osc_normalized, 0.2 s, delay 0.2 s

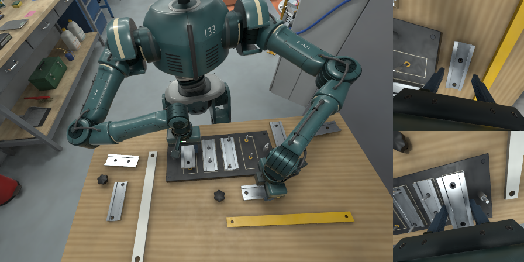R 330 -77 978, 0 1 -100, -11 -99 -1, 51. L 512 161 954, 0 0 -100, 100 -8 0, 64. Base. Camera 679 -38 1601, -57 1 -82, 15 98 -9

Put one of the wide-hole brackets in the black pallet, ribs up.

[-0.002, 0.004, -0.040, 0.000, 0.000, 0.000, 0.27, 0.000, 0.000, -0.075, 0.000, 0.000, 0.000, -0.17, 0.000, 0.000, 0.000]
